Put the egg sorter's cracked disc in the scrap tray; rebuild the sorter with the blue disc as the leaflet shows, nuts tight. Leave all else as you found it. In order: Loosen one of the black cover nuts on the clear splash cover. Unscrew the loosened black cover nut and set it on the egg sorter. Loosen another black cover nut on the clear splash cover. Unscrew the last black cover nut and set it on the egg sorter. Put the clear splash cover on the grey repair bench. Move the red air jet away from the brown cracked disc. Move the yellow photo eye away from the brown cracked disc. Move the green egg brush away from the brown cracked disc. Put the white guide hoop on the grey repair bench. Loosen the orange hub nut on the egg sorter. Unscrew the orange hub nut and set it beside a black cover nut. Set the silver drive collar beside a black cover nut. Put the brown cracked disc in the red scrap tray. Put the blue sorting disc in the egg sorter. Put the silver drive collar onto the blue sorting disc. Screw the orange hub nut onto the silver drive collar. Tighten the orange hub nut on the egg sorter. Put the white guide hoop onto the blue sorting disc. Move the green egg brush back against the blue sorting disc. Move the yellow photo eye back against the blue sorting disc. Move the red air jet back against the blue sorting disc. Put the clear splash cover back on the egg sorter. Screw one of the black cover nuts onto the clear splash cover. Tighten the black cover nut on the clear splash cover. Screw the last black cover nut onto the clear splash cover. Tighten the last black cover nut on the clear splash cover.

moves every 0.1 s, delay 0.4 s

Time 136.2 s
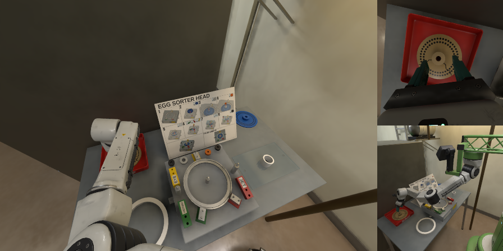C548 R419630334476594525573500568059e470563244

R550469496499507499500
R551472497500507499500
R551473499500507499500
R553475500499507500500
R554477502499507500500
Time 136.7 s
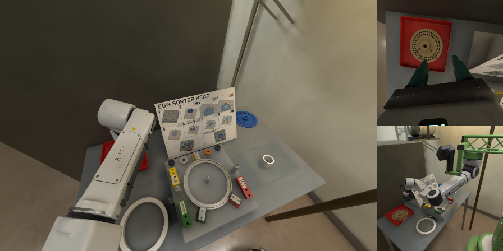C548 R441611331479594527580500560059e468556230

R555478503500508499500
R555479505500508499500
R555481507500508499500
R555483509500508499500
R555484511499508500500
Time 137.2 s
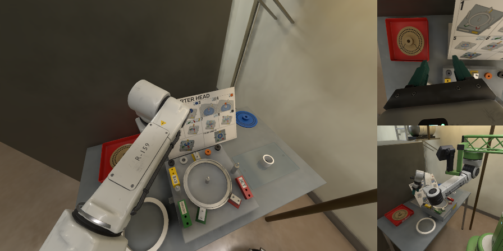C548 R469597331482594530587501550059e466552228

R556486513499509500500
R555487515500509500500
R554488516500508499500
R554490519500508499500
R554492521500509500500
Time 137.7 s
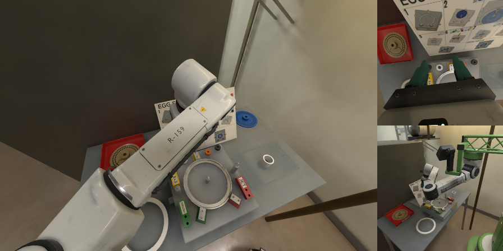C548 R497588335487594532593501536059e465548239

R553494523500509500500
R552496525500509500500
R551499527500508500500
R550500529500508500500
R548503531500508499500
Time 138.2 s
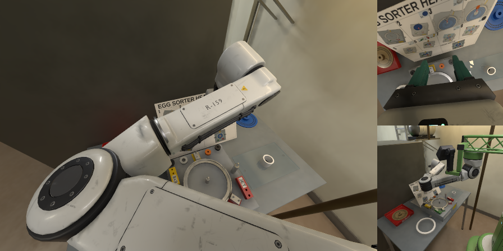C548 R526582345492594533598500521059e469544263

R547505532501509499500
R546508534501509500500
R544511535500508500500
R543515536500508500500
R540518536501507500500
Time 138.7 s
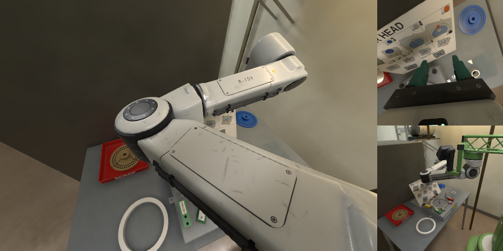C548 R552583360498594533600500507059e482542289

R538522536501507499500
R535526536501507499500
R532531535501507500500
R530535534501506500500
R526540531501505500500
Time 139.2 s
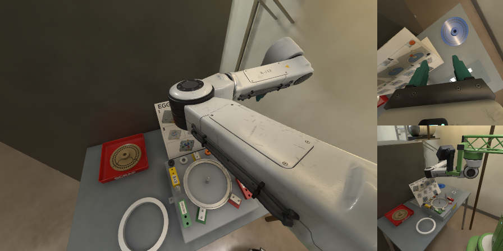C548 R575590379502594534600500492059e502543308

R522544528500505500500
R518548523500504499500
R514551519501503499500
R509551513501502500500
R505547509501502500500
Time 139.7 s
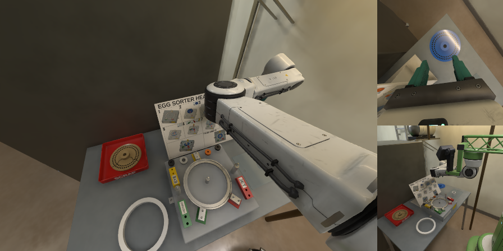C548 R591608396506594533598500481059e522549318

R502537505
R500527503
R499519501
R499514500
R499507500
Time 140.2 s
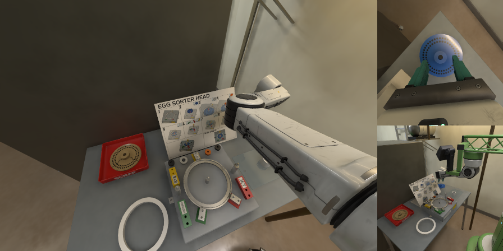C548 R598633404508594532597500476059e539560320

R499502500
hold
hold
R500506503501500500500
R500512505502500500500
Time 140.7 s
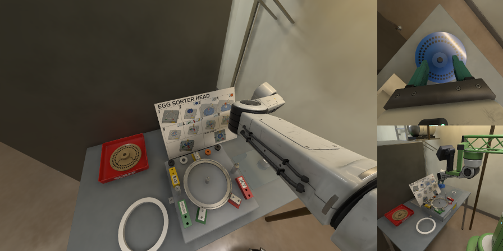C548 R598641405508594533597500476059e543564319

R501516504
R500515502
R500512501
R500508500
R501505499
hold
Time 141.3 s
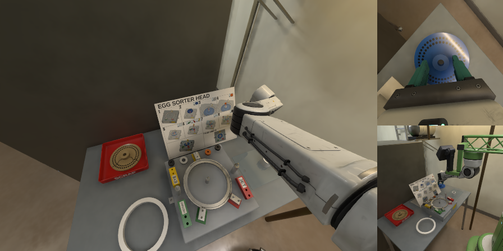C548 R598645406508594534597500476059e546566318

hold
R500499500500500500460
R500499500500500500460
R500499500500500500460
hold
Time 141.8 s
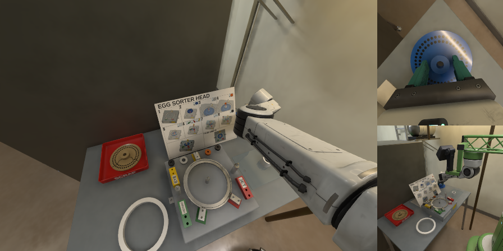C548 R598649406508593534597500476059e548568318

hold
R500500500500500500460
R500500500500500500460
R500500500500500500490
R500500500500500500490
R500500500500500500490
hold
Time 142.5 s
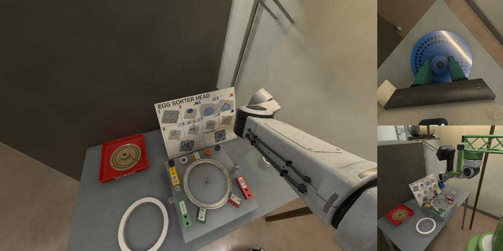C548 R598649406508593535597500476043e548568318

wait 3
R500490500
R500479500
R500465501
R500459500
R499463500
R500472500
R501485500
hold
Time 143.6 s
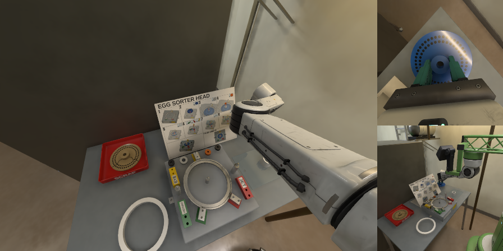C548 R598639407508593535597500476043e544565319

R500499499
hold
hold
hold
B494503500
B483509500
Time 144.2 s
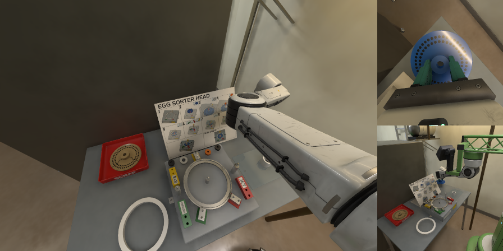C548 R598630406508594534597500476043e540559320

R500498498501500500500 B472515500
B462520500
B455524500
B451527500
B450527500
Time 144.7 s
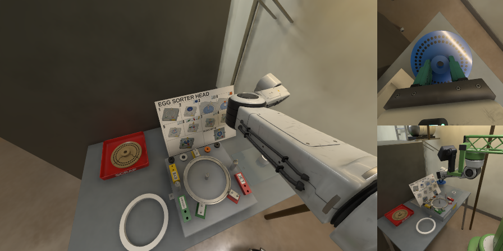C548 R597633401509594534597500475043e538563317

R500499500 B451526500
B456524500
B464519500
B474513500
B486508500
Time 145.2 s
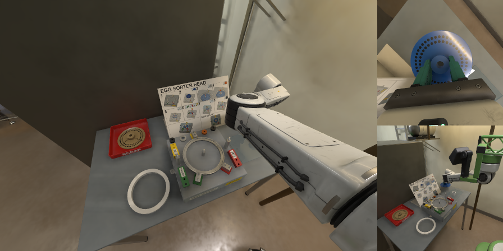C548 R598632403508593535597500477043e541561319

hold
hold
hold
hold
hold
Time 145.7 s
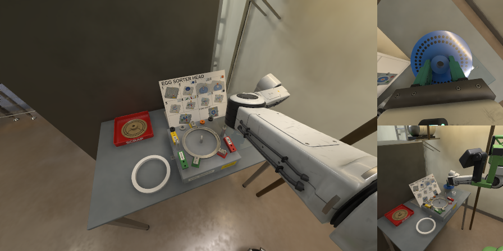C548 R599632404509593535597500475043e540562318

hold
R500498499
R499493499
R496487497
R487479491500499500500
R478473484
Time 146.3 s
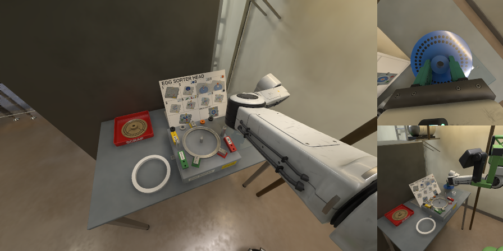C548 R599632404509593535597500475043e541561318

R468471477500498499500
R462473472
R458476469499498500500
R456478468499498501500
R456481467499497500500
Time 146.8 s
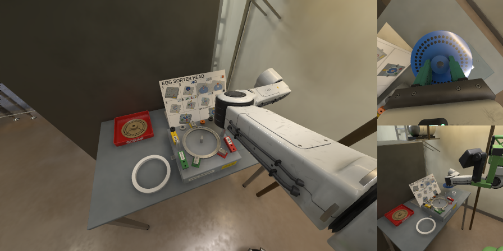C548 R593623399508593535597500476043e531559317

R455483467500497500500
R455485467500498500500
R455487467499498500500
R454489466499497500500
R453490466
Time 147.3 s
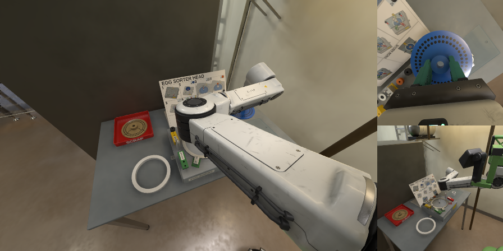C548 R570611383507593536598500481043e505556305

R453493466500498500500
R454496466499497500500
R454501466499497500500
R455505467500498500500
R458514469500498500500
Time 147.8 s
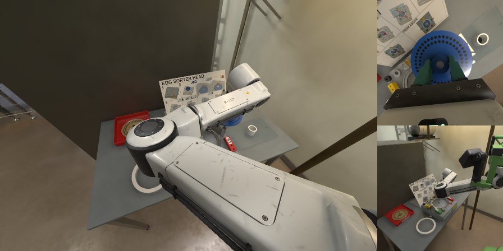C548 R546605366506593536599500484043e484554286

R464521473500498500500e489508457
R476524482e495509471
R488523491499499500500e499509485
R496518497
R499511499
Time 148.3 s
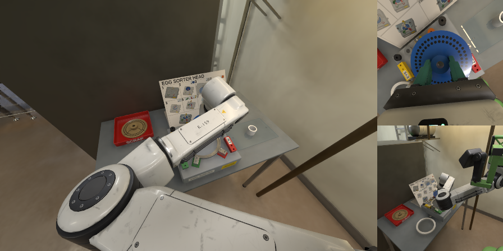C548 R523609349504593536599500489043e471555260

R500505499
hold
hold
hold
hold
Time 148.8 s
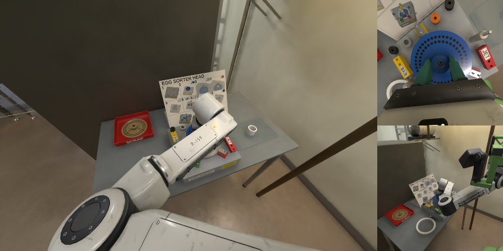C548 R518619345504594535599500490043e470560252

hold
R500499499
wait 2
R500499499
hold
R500500499
R500505500501500500500
R500510499
R500513499
R500513500
R500511500
R501508499
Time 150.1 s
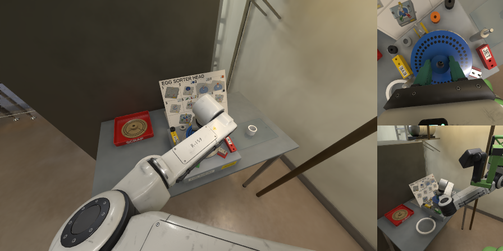C548 R517620345504593536600500490043e471561251

R500504500
R500501500
hold
hold
R500504500
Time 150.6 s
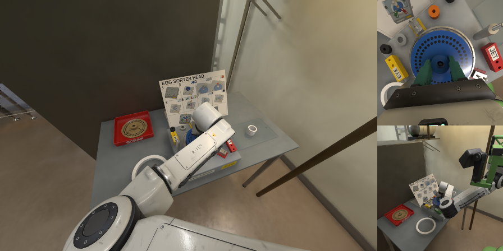C548 R517626345504593536600500490043e472565250

R500510500
R500514500
R500514500
R500511500
R500508499500500500516
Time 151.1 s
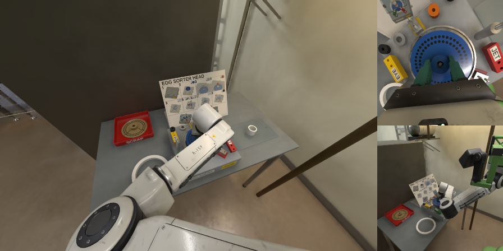C548 R517628345504593536600500490043e472565250

R501504499
hold
R500500500
hold
hold
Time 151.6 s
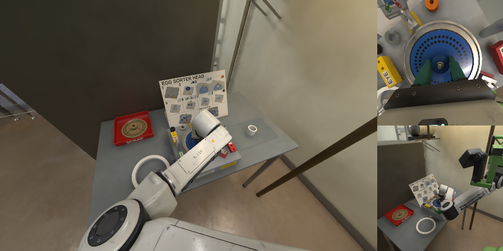C548 R517634345504593536599500490043e474569249

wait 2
R500487500
R499474501500499501488
R494466504498499501500
R488466511495498500500
R477475521490495500500
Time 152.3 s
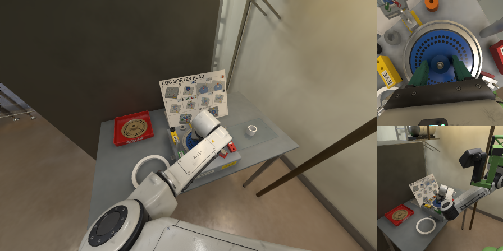C548 R517634345504593536600500490059e474569249

R468489528486493501500
R464502533484493501500
R464511532485493500500
R470515528487494499500
R475516521490495500500
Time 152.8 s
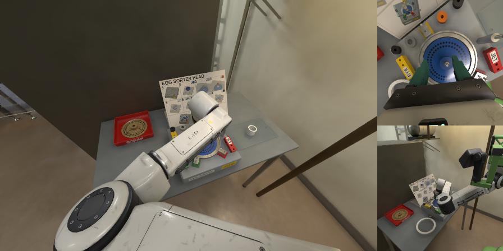C548 R512620350502596529600500494053e471558257

R483515514493497500500
R490513508496498500500
R495509504
R498507502
R499504500500500501500
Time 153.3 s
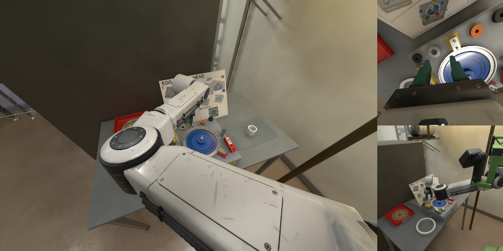C548 R496625365500600504600500506047e479551279

R500501500
hold
hold
R500505500
R500510500
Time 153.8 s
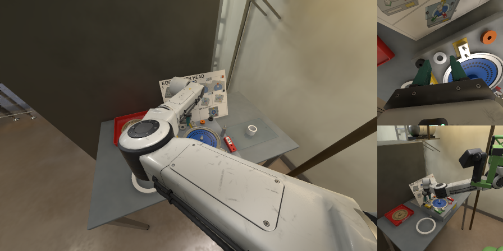C548 R493630367500600500600500508047e482553284

R500514500
R500513500
R501511499
R501507500
R500504500
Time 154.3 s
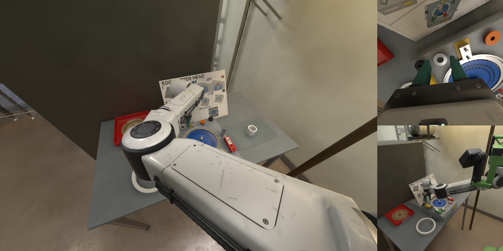C548 R492632368500600500600500507047e483554284

hold
hold
R500499500500500500460
R500500500500500500460
R500500500500500500460
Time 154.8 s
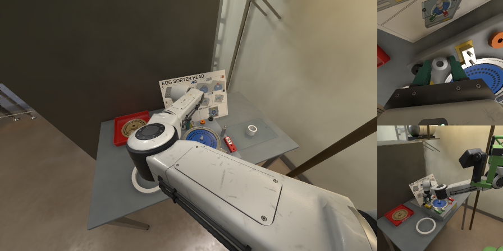C548 R493637367500600500600500507047e484556284

hold
R500499500500500500460
R500499500500500500464
hold
hold
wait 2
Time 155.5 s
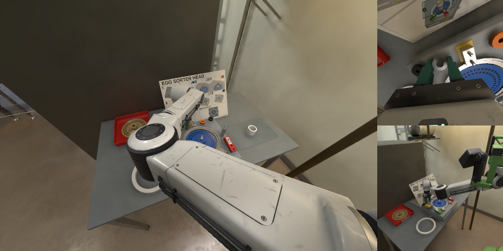C548 R493637368500600500600500507035e484556284

R500490499
R502480498500499500500
R509472492500497500500
R519469483500494500500
R528471473500491500500
R536477466499489499500
R539485463499489499500
R538489465499489500500
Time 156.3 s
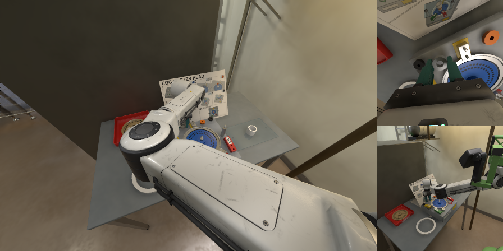C548 R494630366500600500600500509035e482553283

R531496472500491500500
R523502480500493499500
R512507488
R505508495
R501505499
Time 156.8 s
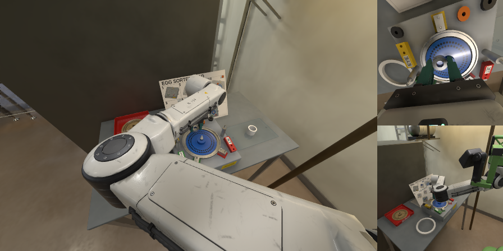C548 R511619350499600501596500527035e475550272

hold
hold
R500505500
R500510500
R500513500
